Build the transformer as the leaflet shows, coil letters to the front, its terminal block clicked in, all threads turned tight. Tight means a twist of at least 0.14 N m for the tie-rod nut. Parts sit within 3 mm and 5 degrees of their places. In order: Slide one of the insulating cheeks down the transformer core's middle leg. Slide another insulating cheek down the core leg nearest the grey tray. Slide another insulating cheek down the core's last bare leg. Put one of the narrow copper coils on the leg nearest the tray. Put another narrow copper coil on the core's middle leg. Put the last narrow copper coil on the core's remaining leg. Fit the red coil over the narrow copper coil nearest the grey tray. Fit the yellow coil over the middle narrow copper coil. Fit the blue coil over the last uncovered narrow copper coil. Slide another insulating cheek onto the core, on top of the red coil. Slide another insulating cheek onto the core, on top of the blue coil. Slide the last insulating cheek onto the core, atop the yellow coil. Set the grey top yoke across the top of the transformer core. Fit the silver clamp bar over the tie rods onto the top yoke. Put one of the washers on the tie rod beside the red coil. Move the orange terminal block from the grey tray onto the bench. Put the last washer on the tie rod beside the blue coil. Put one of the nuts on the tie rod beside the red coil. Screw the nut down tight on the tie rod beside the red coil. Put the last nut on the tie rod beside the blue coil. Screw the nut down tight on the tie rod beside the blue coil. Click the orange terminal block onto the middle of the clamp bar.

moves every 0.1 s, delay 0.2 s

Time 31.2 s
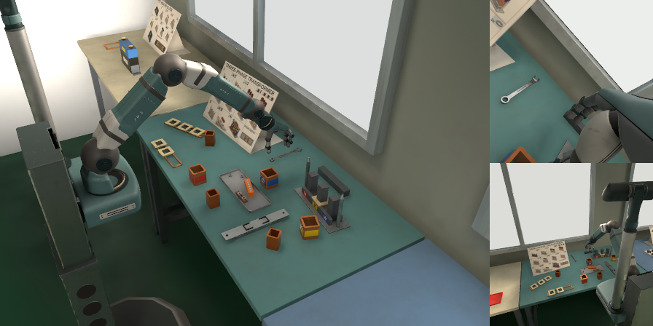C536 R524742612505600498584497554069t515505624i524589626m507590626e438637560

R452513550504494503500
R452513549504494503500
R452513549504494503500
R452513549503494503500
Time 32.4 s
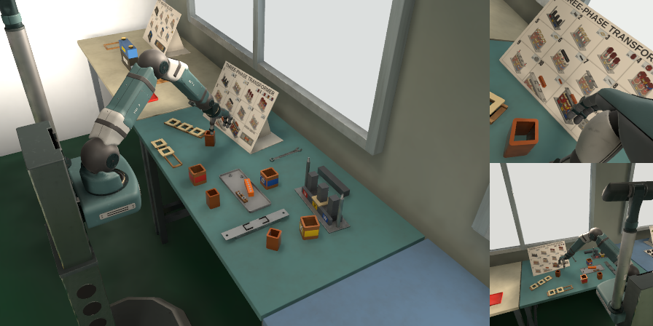C536 R463759674489599512568499573069t515505624i524589626m507590626e419647590

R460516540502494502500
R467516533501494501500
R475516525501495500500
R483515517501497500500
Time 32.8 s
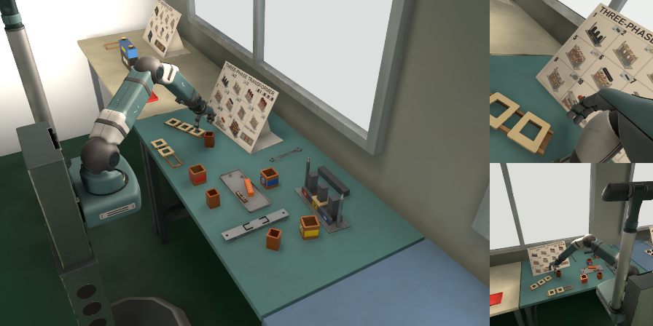C536 R444765694484598512561500579069t515505624i524589626m507590626e412657600

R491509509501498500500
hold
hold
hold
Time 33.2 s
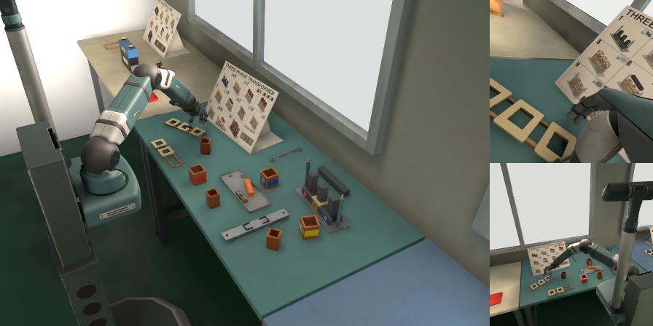C536 R436771702483598512557500582069t515505624i524589626m507590626e409665605

R501509500
R502518500500501501500
R502520499
R501515500
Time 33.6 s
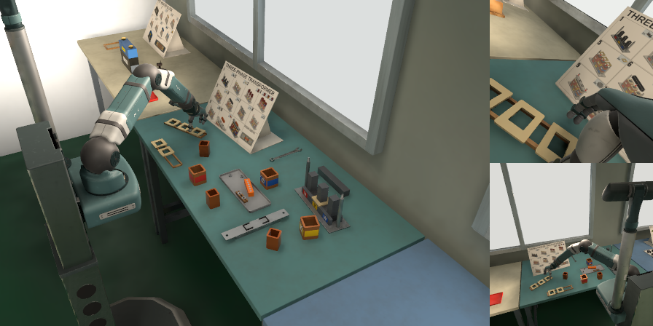C536 R437773702483598512557500582069t515505624i524589626m507590626e410666605

R500509499
hold
hold
Rt500507500i500495500m500494500
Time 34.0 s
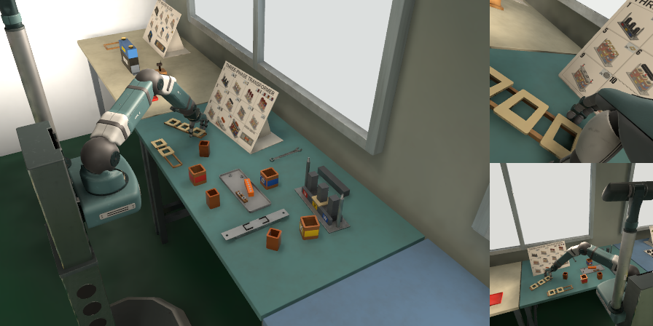C536 R437779702483598512558500582069t515505624i524589626m507590626e410671607

Rt500512500i500489500m500488500
Ri500489500m500488500
Rt500503500i500499500m500499500
Rt500507500i499500500m499500499
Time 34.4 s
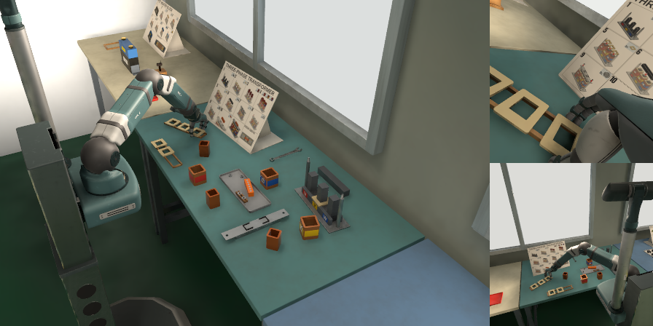C536 R437779701483598512558500582055t515512624i524582626m507582626e410671607

hold
Ri500497499m500497499
Rm500496499
hold
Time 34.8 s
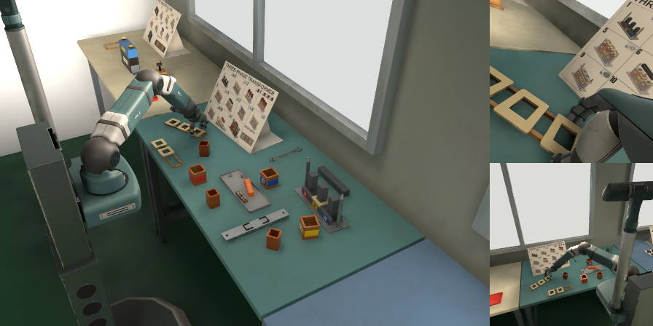C536 R437779701483598512558500582055t515513625i523583626m506583625e410671607

Rt500506499m500496500
hold
R501497500500500500500
R504483496
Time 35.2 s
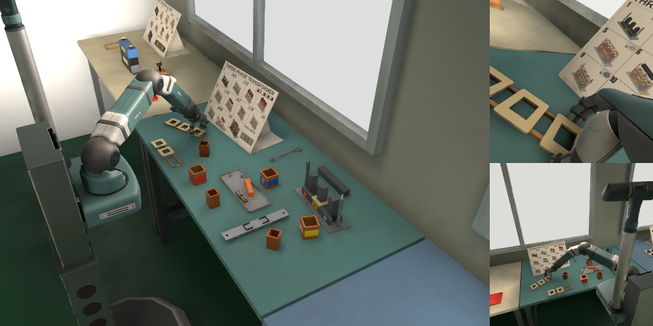C536 R437779701483598512558500582054t515513624i524582625m506582625e410671607

R510468490500502500500
R521459479500505500500
R532459468500507500500
R540469460500508500500
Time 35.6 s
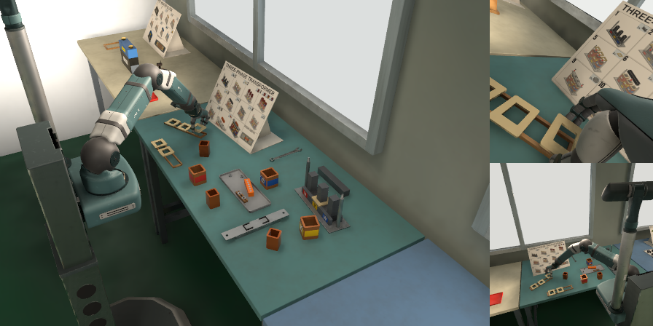C536 R440770698483598513559500580054t515513624i524582625m507582625e411664605

R545480455499510500500
R548486452499511500500
R549488452499511500500
R549488452499511500500
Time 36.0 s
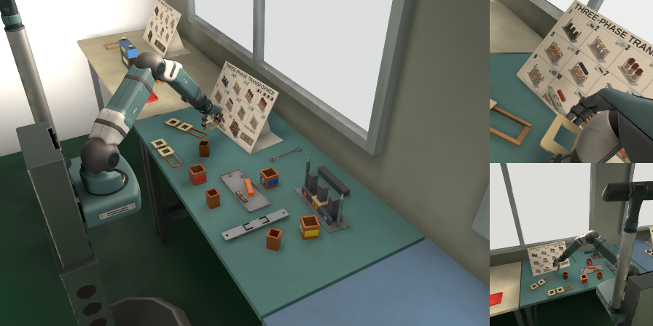C536 R457758681485598515570500572054t515513624i524582625m507582625e416649594

R549488451499511500500
R549488451500512500500
R549488451500512500500
R549488451499512500500
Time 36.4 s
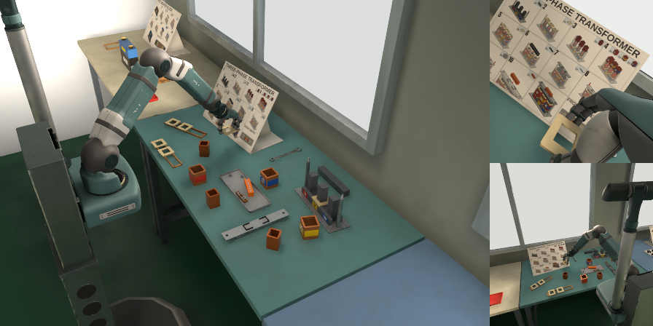C536 R478753661488598517581500559054t515513624i524582625m507582625e423642583

R549488451499512500500
R549488451500512500500
R549488450500512500500
R549488450499511500500
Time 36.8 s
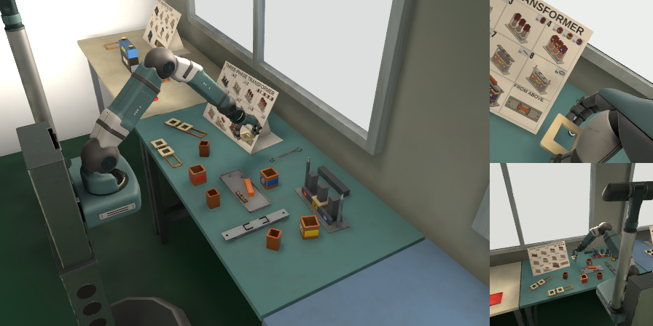C536 R498748641490598519590500543054t515513624i524582625m507582625e430638573

R549488451499511500500
R549488451500511499500
R548488451500511499500
R548488450500511500500
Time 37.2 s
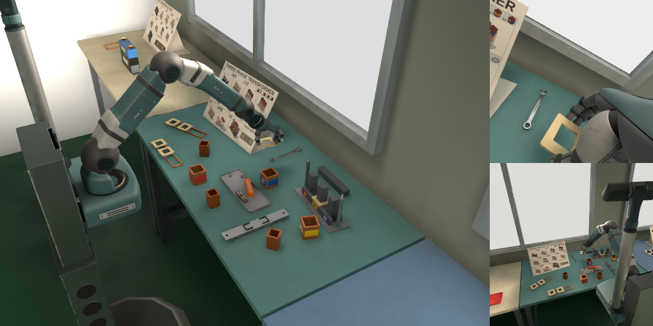C536 R522742618495598521597500525054t515513624i524582625m507582625e437637561

R548489450500511500500
R548492450500510500500
R548497451500510499500
R544509454500509499500
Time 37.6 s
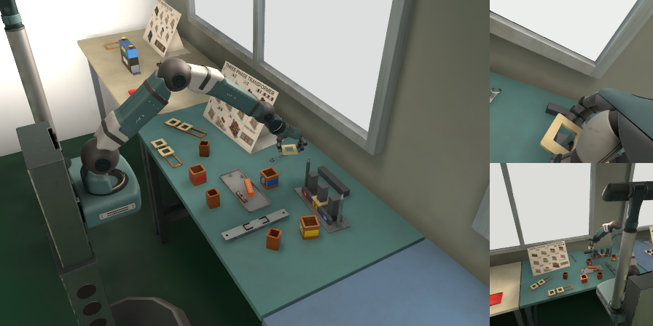C536 R540738600497598521599501511054t515513624i524582625m507582625e443639555

R540520459500508499500
R531528468500506500500
R522530477500504499500t501507499i499497500
R512527486500502499500
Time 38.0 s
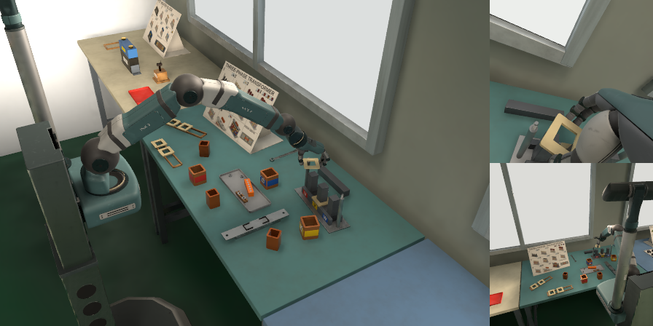C536 R558743582500598521600501498054t515513624i524582625m507582625e452649549

R505521493
R501513498
hold
hold
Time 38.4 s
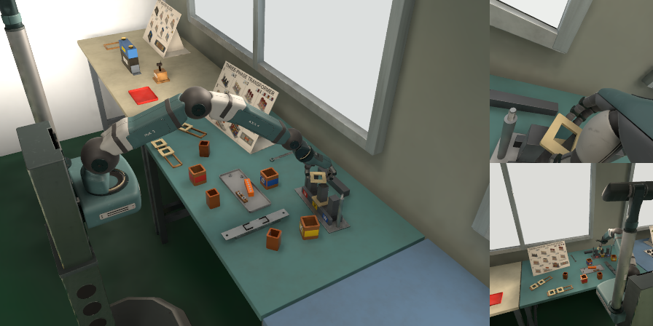C536 R563754577501598521600500495054t515513624i523582625m507582625e459659547

hold
R501501501495494500500t500505500m500497499
R501502502490487500500t500504500i500498500
R501501503488484499500
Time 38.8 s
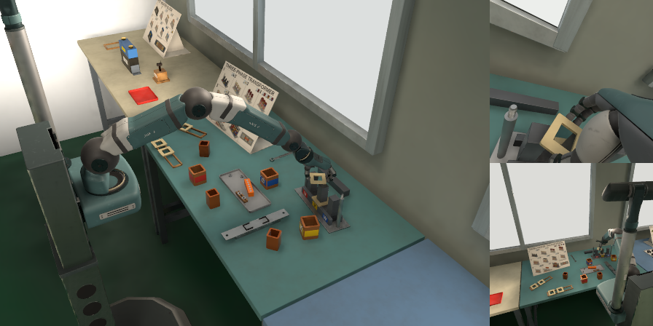C536 R563754577501598520600500496054t516513624i523582625m507582625e459659547

R500500503487482498500m500498500
R500500503487482498500t500504500
R501500502488483497500t500503500i500499500m500499500
R500501501493489498500t500501500m500499500
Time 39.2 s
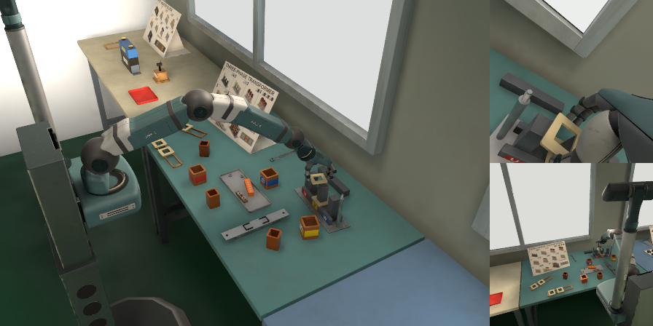C536 R563754577500600500597500524055t515512624i523582625m507582625e459662548

R500500501t500499500i500501500m500501500
R500500500500500500500t500497500i500503500m500503500
Rt500496500i500504500m500504500
hold
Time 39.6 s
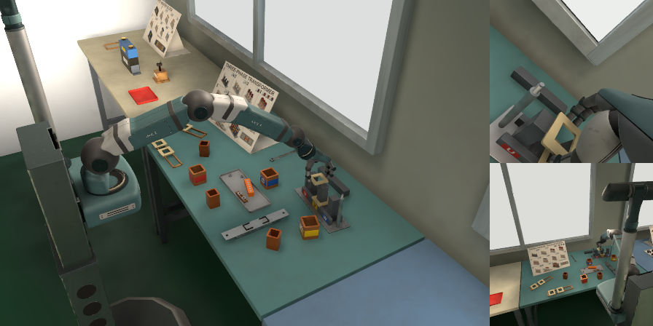C536 R563754578503600493594500533057t515511624i523583625m507584625e460662549

Rt500497500
hold
Rt500506500i500494500m500495500
hold
Ri500494500m500495500
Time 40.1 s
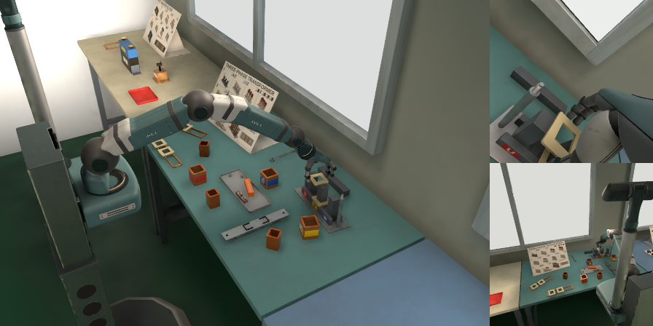C536 R563754577503600493594500533064t515507624i524586625m507586625e460662549

Rt500500501i500500501m500495500
Rt500503500i500499500m500499499
Rt500504500
Rt500505500
Rm500499500
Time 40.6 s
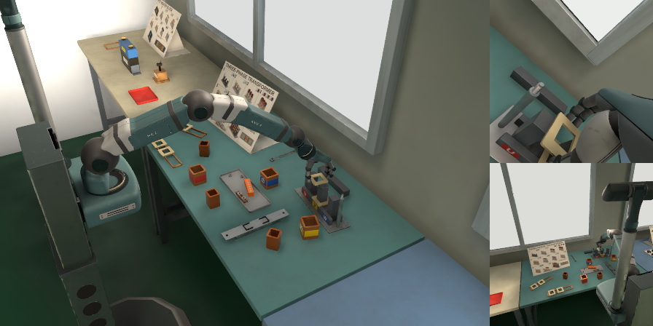C536 R563754577503600493594500533056t515510625i524582626m507581625e460662549

Rt500503500i500498500
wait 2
R498494503500499500500t500506499i500497500m500497500
R497489508
R494491514500498500500t501507500i500496500m500496500
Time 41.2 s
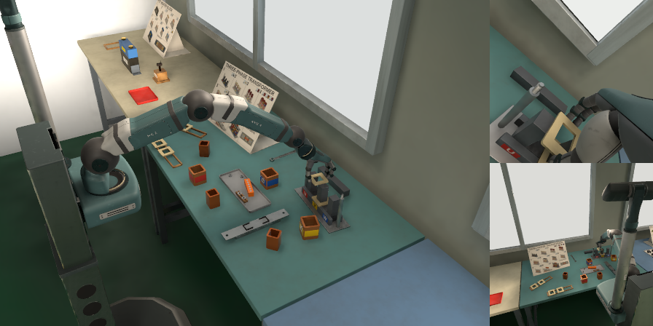C536 R563754578502600493594500533055t515512625i524582625m507582625e460662549

R492497518500497500500
R493500517500497500500
R495501513500498500500t500507499
R497501507
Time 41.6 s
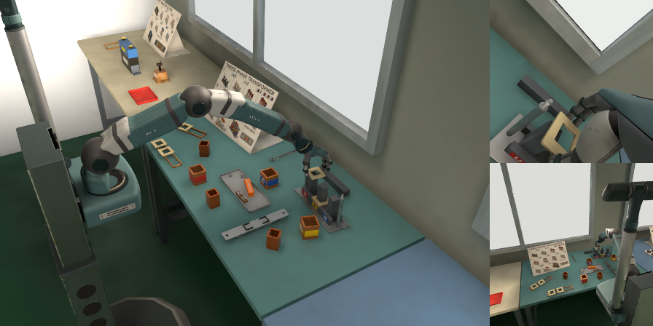C536 R561751584503600493593500537054t515512625i524581625m507582625e458659551

R499501503
hold
hold
R500502500
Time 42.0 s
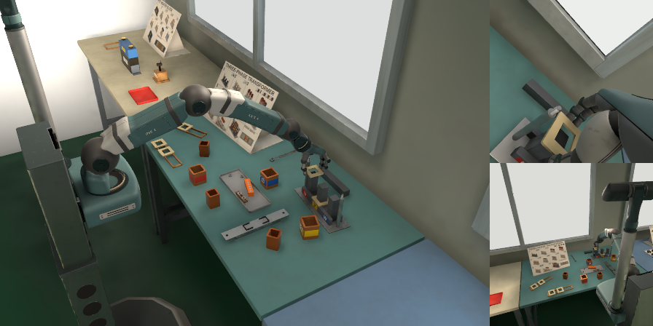C536 R560752586503600494593500538054t515512624i524581625m507582626e457659552

R501505500
R501506500
R500507500
R500507500
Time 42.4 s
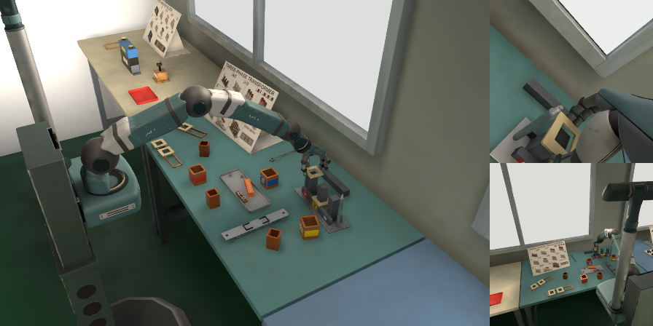C536 R560753586503600494593500538054t515512624i524581625m507582626e458660552

R500506500
R500503500
hold
hold
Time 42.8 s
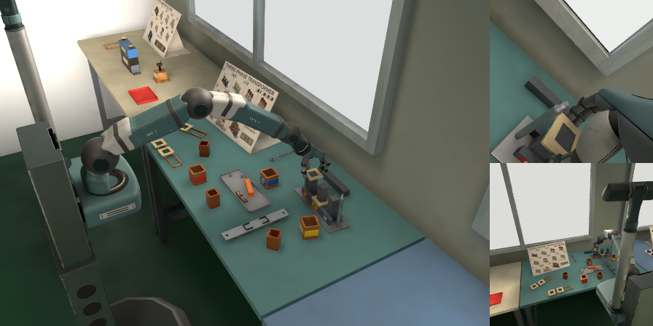C536 R560756586503600494593500538054t515512624i524581625m507582626e458662553

R500508500
R500517500
R500522500
R500523500
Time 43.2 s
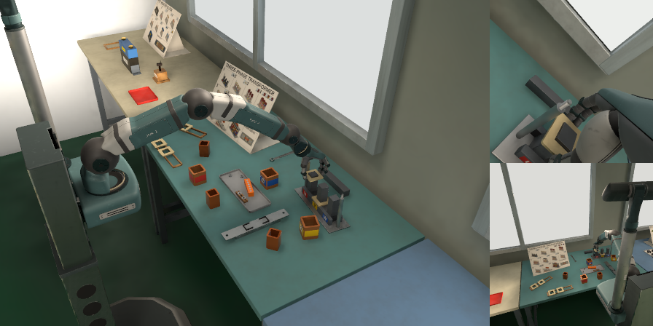C536 R560759586503600494593500538054t515512624i524581625m507582626e459664553

R500523500
R500522500
R500519500
R500513500
